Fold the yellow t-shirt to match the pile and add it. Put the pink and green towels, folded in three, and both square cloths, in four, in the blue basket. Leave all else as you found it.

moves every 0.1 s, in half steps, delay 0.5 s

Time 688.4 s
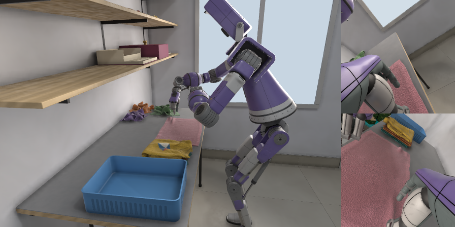C518 R507617631499600500464499407025t515519625i515575625m506543574r490540566e584561674 L540617591500600500488500401026t515481624i515425626m506456574r490459566e540578492

R571526449 L476528430
R563528455 L479528439
R555528460 L480526448
R541524470 L486526461
R529522478 L492524474
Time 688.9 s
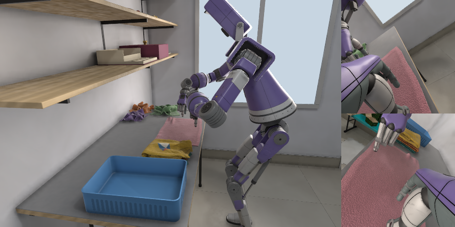C518 R523621621499600500463500407025t515519625i515575625m506543574r490540566e595561677 L534620571500600500488500401026t515481624i515425626m506456574r490459566e544569473

R514520490 L496520488
R503516497 L499516497
R498514499 L499514502
R500514500 L500514500
R500512500 L500512500
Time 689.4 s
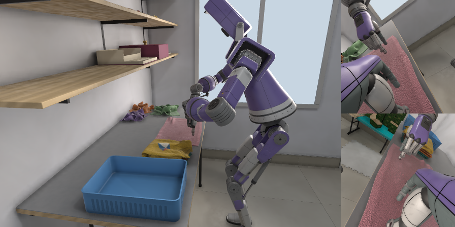C518 R537627610499600500463499407025t515519625i515575625m506543574r490540566e602563677 L529627557500600500488500401026t515481624i515425626m506456574r490459566e549565465

R500510500 L500510500
hold
hold
R506504500 L507500498
R513504498t500501499i499500500 L511500498
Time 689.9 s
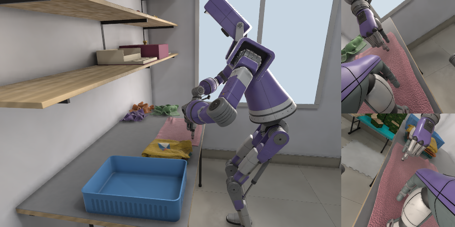C518 R539632609500600499463499407025t515519625i515575625m506543574r490540566e602565676 L529631556500600500488500401026t515481624i515425626m506456574r490459566e549566466

R518502498 L514502497
R518502496t503500500 L514502497
R518502496i500499500 L514500497t501500501i500499500
R518502496 L514500497
R518502498 L514502497
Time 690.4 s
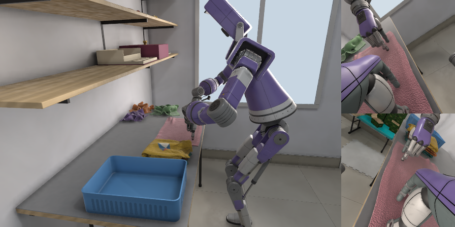C518 R539632609499600500463499407025t513519625i515575625m506543574r490540566e602565676 L529632556500600500488500401026t515481624i515426626m506456574r490459566e550566465

R518502498t503499500 L514502497
R518502496 L514500497
R518502496i501499500 L514500497t502499500i500501500
R516502497 L513502498i500501499
R516502497t502499501 L513502498t502500499
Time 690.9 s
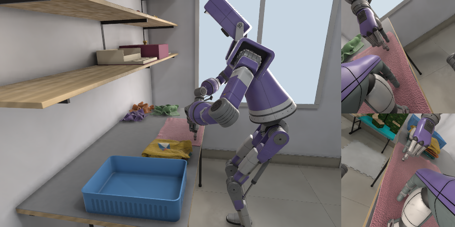C518 R543632608499600499463499407024t514520624i514575625m506543574r490540566e605564677 L533632555500600500488500401026t514481625i515425626m506456574r490459566e551566464

R518502498 L514500497
R518500498i500499500 L514498497
R513490498 L507488498
R505478498 L503476499t500499500
R500470500t500499500 L500470500t500494500i501505500m500500499r500500499
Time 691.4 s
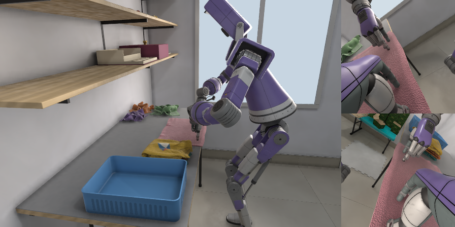C518 R547632608499600499463499407025t515519624i515575625m506543574r490540566e607563678 L536632554500600500488500401025t515481625i515425625m506456574r490459566e553565462

R499468502t499500500 L500468500t500488498i501511499m500500497r500500497
R499470502t498501500i500501500 L497468501t499502501i500499501m499500500r500500501
R498470499 L499470502t499506501m500500501
R500482500 L500482500r500500502
R500494500
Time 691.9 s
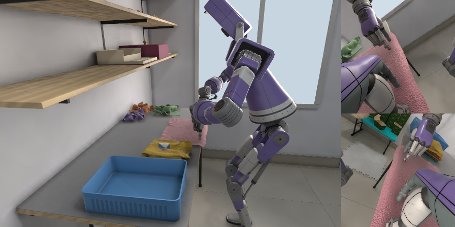C518 R550629607499600499463499407025t517518625i515574625m506543574r490540566e609560679 L539629553500600500488500401025t516481624i515425625m506456574r490459566e553564461

hold
hold
hold
hold
R482496508 L503496520
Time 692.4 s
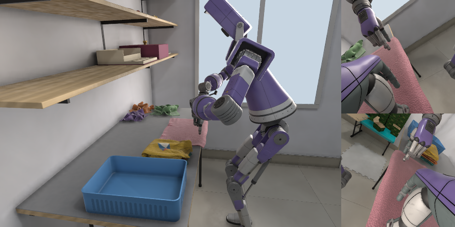C518 R550623607500600499463499407025t515519625i515575625m506543574r490540566e609558680 L539622554500600500488500401025t515481625i515426626m506456574r490459566e552562460

R464492519 L506490543
R448490526501498498500 L507486558
R442488530 L508484562
R438486531500498500500 L510484567e472534556
R439486533500496500500 L510486567
R437486535e460500494 L512488572
R439490533502498501500 L513492571
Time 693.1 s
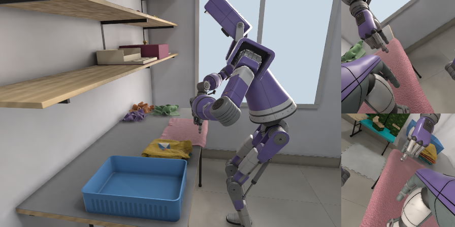C518 R545621610500600499464499407025t515519625i515575625m506543574r490540566e605558680 L539621559500600500488500401026t515481625i515425626m506456574r490459566e550566465

R442492530502498501500 L516496574
R449494531 L517502576
R453498530500498500500 L520504581502502501500
R455502531 L520506586
R457506531500498500500i500499500 L521508588
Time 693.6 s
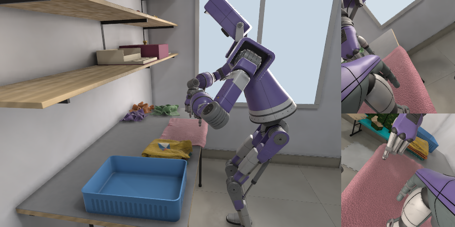C518 R529618618501600500466500406025t515519625i515575625m506543574r490540566e595559678 L542617578500600500488500401026t515481625i515425626m506456574r490459566e543576483

R459508532 L523510591
R459508532502498501500 L521510588
R461510531 L523510585
R465510528499498502500 L519510577
R468508525499498502500 L519510571
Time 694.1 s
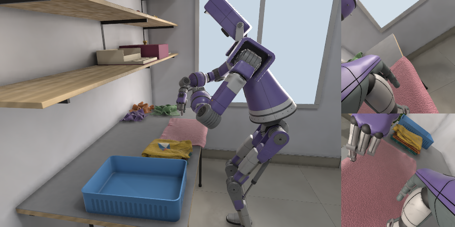C518 R515617626501600500468500405025t515519625i515575625m506543574r490540566e587561675 L547618599500600500487500401026t515481625i515425626m506456574r490459566e541583505

R473506522502498501500 L517506559
R481506517 L512504545
R488504510 L507502528
hold
R500500500500500500500
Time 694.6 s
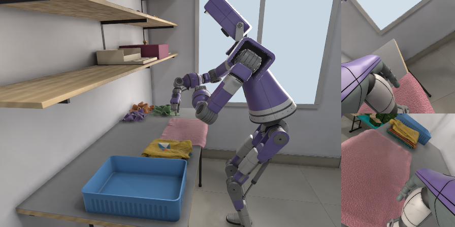C518 R505620634500600500470500405025t515519625i515575625m506543574r490540566e579562671 L552621622500600500487500401026t515481625i515425626m506456574r490459566e544586527

hold
R500502500 L501502498
R496510499500498500500 L501510498
R492520497t500499500i500501500 L499518497500502500500
R490528499500496500500 L499524496500504500500
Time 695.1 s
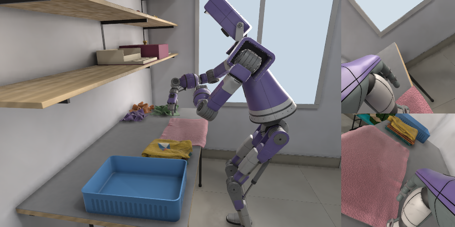C518 R501621637500600500471500404025t515519625i515575625m506543574r490540566e577562670 L554622630499600500487500401026t515481625i515425626m506456574r490459566e546585533

R487530500500496500500 L499526496500504500500
R490530499500496500500 L499526496501504498500
R492526497 L499524497501504498500
R496522499499498502500 L499520497
R498518499 L501518498
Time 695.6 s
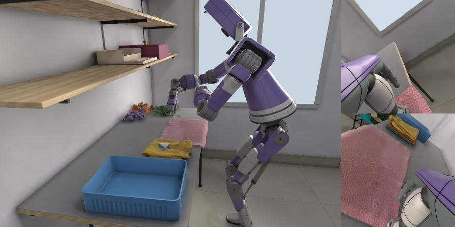C518 R500624637500600500472500404025t515519625i515575625m506543574r490540566e575564667 L554624629499600500487500401026t515481625i515425626m506456574r490459566e546586532

R499516502 L502514501
R500512500 L502512501
hold
Rt500503500i500497500 L500504500t500498500i500501500
R501504498t500507499i500495500 L499504497t501492499i501506499m500500499r500500499
